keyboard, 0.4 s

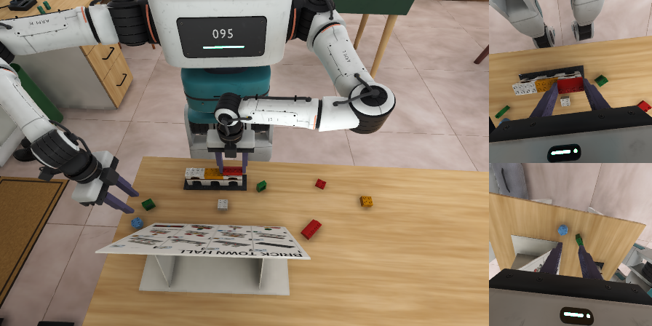R -329 632 288, 20 98 0, 1 0 100, 41. L -34 645 414, 0 100 0, 100 0 -1, 62. Base. Camera 741, 1 83 56, 100 -1 0

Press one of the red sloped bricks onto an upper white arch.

L> f4 x10
